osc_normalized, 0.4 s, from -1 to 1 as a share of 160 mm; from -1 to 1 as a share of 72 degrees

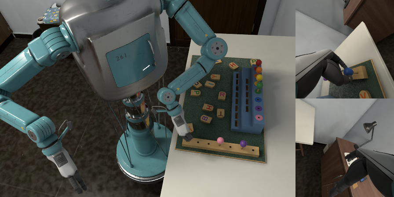R 367 -406 237, 0 0 -100, 100 0 0, 96, tips 15 -12 123, 21 106 124, 4 106 125. L 397 72 84, 9 33 -94, -97 26 0, 13, tips 15 -26 124, 15 -64 125, 6 -44 72. Camera 861 -284 1086, -58 25 -77, 52 84 -12

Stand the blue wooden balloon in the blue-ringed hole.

[0.000, 0.000, 0.000, 0.000, 0.000, 0.000, -1.00, 0.000, 0.000, 0.000, 0.000, 0.000, 0.000, 0.000, 0.000, 0.000, 0.000, 0.003, 0.158, 0.000, 0.000, 0.000, 1.00, 0.000, -0.009, -0.002, -0.004, 0.008, 0.000, 0.001, -0.001, -0.024]
